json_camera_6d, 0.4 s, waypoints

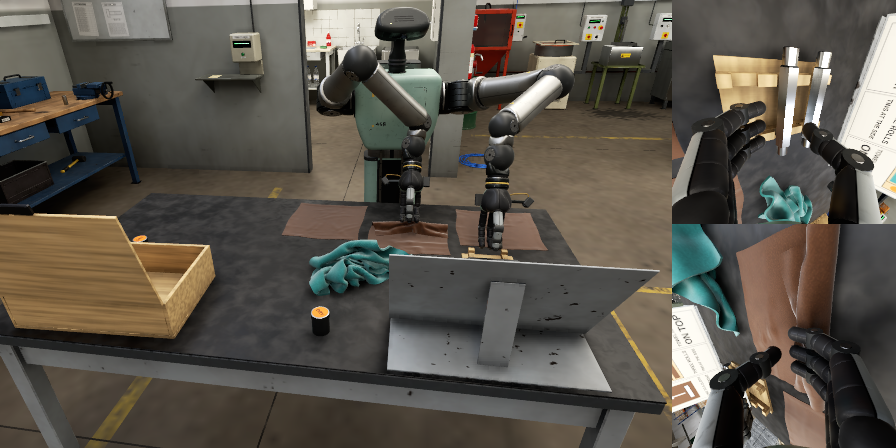R 232 -22 1349, -8 98 -16, 17 17 97, 9, tips 0 -12 143, 23 14 145, 0 14 145, -23 14 146. L 421 53 1145, -6 100 3, -16 2 -99, 42, tips 0 31 145, 23 -29 147, 0 -29 147, -23 -29 146. Base. Camera 666, -3 -89 -46
{"right": {"position": [0.232, -0.022, 1.349], "rotation": [-0.982, -0.051, 0.184, 0.173, 0.168, 0.971], "gripper": 0.009, "thumb": [0.000, -0.012, 0.143], "index": [0.023, 0.014, 0.145], "middle": [0.000, 0.014, 0.145], "ring": [-0.023, 0.014, 0.146]}, "left": {"position": [0.421, 0.053, 1.145], "rotation": [0.986, 0.060, -0.155, -0.156, 0.017, -0.988], "gripper": 0.042, "thumb": [0.000, 0.031, 0.145], "index": [0.023, -0.029, 0.147], "middle": [0.000, -0.029, 0.147], "ring": [-0.023, -0.029, 0.146]}, "base": [0.000, 0.000, 0.000]}

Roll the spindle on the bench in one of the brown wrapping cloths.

{"right": {"position": [0.230, -0.016, 1.349], "rotation": [-0.982, -0.057, 0.181, 0.163, 0.231, 0.959], "gripper": 0.017, "thumb": [0.000, -0.018, 0.145], "index": [0.023, 0.016, 0.146], "middle": [0.000, 0.016, 0.146], "ring": [-0.023, 0.015, 0.146]}, "left": {"position": [0.421, 0.053, 1.145], "rotation": [0.986, 0.060, -0.155, -0.156, 0.017, -0.988], "gripper": 0.042, "thumb": [0.000, 0.031, 0.145], "index": [0.023, -0.029, 0.147], "middle": [0.000, -0.029, 0.147], "ring": [-0.023, -0.029, 0.146]}, "base": [0.000, 0.000, 0.000]}
